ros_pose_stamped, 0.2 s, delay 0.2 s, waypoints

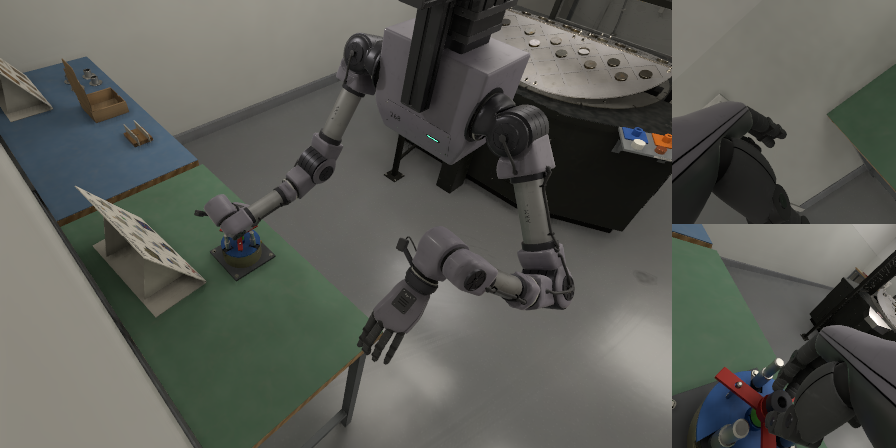R 403 -399 144, -2 -1 -100, -82 -57 2, 21, tips 14 27 124, 22 62 126, 5 64 125, -12 42 56, -28 40 51. L 441 269 409, 0 0 -100, -100 0 0, 96, tips 15 12 123, 26 -105 124, 5 -106 125, -16 -106 122, -40 -102 103. Base. Camera 845 501 1193, -49 -48 -72, -74 67 5
right_pose: {position: {x: 0.4034, y: -0.3990, z: 0.1438}, orientation: {x: 0.887, y: -0.462, z: -0.004, w: 0.010}}
right_gripper: {position: 0.0208}
right_thumb: {thumb_x: 0.0144, thumb_y: 0.0274, thumb_z: 0.1242}
right_index: {index_x: 0.0218, index_y: 0.0625, index_z: 0.1257}
right_middle: {middle_x: 0.0050, middle_y: 0.0639, middle_z: 0.1254}
right_ring: {ring_x: -0.0117, ring_y: 0.0423, ring_z: 0.0559}
right_little: {little_x: -0.0277, little_y: 0.0398, little_z: 0.0514}
left_pose: {position: {x: 0.4406, y: 0.2694, z: 0.4093}, orientation: {x: 0.707, y: -0.707, z: 0.000, w: 0.000}}
left_gripper: {position: 0.0960}
left_thumb: {thumb_x: 0.0150, thumb_y: 0.0120, thumb_z: 0.1231}
left_index: {index_x: 0.0259, index_y: -0.1054, index_z: 0.1244}
left_middle: {middle_x: 0.0050, middle_y: -0.1062, middle_z: 0.1253}
left_ring: {ring_x: -0.0161, ring_y: -0.1063, ring_z: 0.1217}
left_little: {little_x: -0.0397, little_y: -0.1020, little_z: 0.1032}
base: {forward: 0.0000, left: 0.0000, turn_left: 0.000}

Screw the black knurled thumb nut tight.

right_pose: {position: {x: 0.4025, y: -0.3985, z: 0.1438}, orientation: {x: 0.892, y: -0.452, z: -0.008, w: 0.010}}
right_gripper: {position: 0.0065}
right_thumb: {thumb_x: 0.0146, thumb_y: 0.0298, thumb_z: 0.1237}
right_index: {index_x: 0.0218, index_y: 0.0616, index_z: 0.1257}
right_middle: {middle_x: 0.0050, middle_y: 0.0634, middle_z: 0.1249}
right_ring: {ring_x: -0.0116, ring_y: 0.0423, ring_z: 0.0558}
right_little: {little_x: -0.0274, little_y: 0.0398, little_z: 0.0513}
left_pose: {position: {x: 0.4412, y: 0.2692, z: 0.4093}, orientation: {x: 0.707, y: -0.707, z: 0.000, w: 0.000}}
base: {forward: 0.0001, left: -0.0004, turn_left: 0.000}
